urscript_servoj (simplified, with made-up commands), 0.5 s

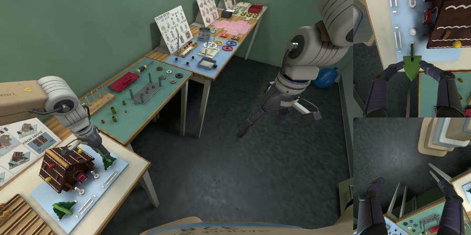R joints 133 53 -121 132 -77 22 68, 295 -331 311, 0 0 -100, -11 99 0, 123, tips 0 -70 146, 0 70 147. L joints 92 11 -122 70 -60 12 16, 451 188 120, -1 -1 -100, 72 69 -1, 30, tips 0 23 146, 0 -23 146. Torso joints 659. Base. Camera 92 -22 674, 63 -17 -76, -26 -97 0
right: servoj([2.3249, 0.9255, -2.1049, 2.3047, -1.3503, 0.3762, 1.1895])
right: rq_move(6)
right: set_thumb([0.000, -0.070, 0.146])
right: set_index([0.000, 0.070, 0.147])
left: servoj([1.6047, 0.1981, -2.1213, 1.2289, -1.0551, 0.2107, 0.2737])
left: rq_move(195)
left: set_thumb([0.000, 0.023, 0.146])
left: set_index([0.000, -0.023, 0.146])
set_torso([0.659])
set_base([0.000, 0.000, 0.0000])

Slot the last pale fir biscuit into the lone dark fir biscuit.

right: rq_move(7)
left: servoj([1.5755, 0.1869, -2.1309, 1.1970, -1.0364, 0.2032, 0.2612])
left: rq_move(224)
left: set_thumb([0.000, 0.015, 0.143])
left: set_index([0.000, -0.009, 0.142])
